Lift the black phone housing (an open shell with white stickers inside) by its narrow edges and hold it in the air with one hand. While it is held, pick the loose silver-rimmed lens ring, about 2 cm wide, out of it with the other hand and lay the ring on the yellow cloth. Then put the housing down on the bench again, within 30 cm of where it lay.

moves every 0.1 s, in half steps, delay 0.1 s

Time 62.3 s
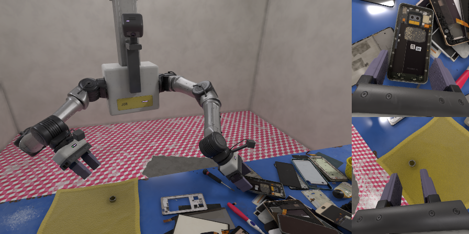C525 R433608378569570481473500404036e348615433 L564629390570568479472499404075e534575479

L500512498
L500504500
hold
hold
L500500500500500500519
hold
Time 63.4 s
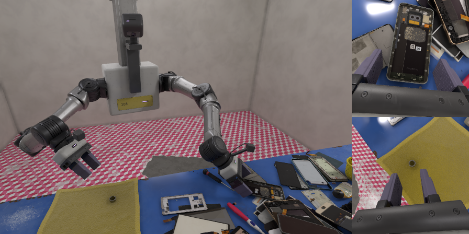C525 R433608377569570481473500404036e348615433 L564631390570568478471499404094e533578478

L500476500
L491452504
L474430509
L454418513e504428513
L442418517
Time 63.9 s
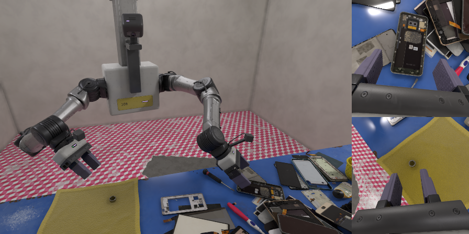C525 R434608377569570481473500404036e348615433 L561620391570568478471499404094e535571480

L443430517
L459450512
L478474508
L491490502
hold
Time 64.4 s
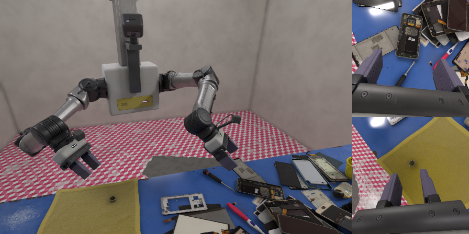C525 R433608377569570481473500404036e348615433 L550606394570568478471499404094e534558482

hold
hold
hold
hold
hold
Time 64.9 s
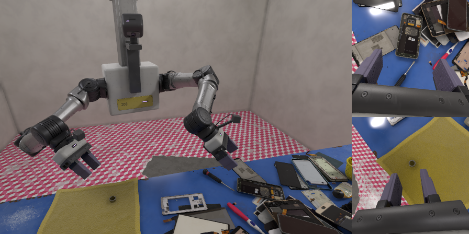C525 R433608377569570481473500404036e348615433 L550606394570568478471499404094e534558482

hold
hold
hold
hold
hold
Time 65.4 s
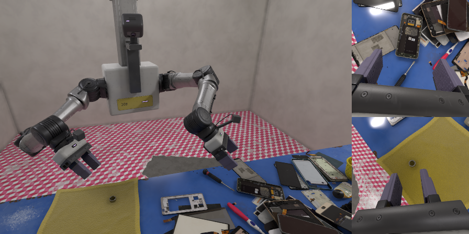C525 R433608377569570481473500404036e348615433 L550606394570568478471499404094e534558482

done
